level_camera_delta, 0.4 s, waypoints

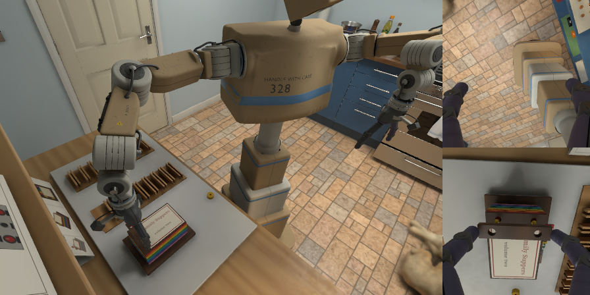R -221 637 342, 0 100 0, -72 0 70, 91, tips 0 -56 146, 0 52 147. L 562 520 636, -2 100 2, -94 -1 -34, 126, tips 0 72 146, 0 -71 147. Base. Camera 786, 2 67 74, 100 -4 0

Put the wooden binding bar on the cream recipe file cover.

R500513500500500500485t500510500i500485500 L500500501t500500500i500500500 B500500500
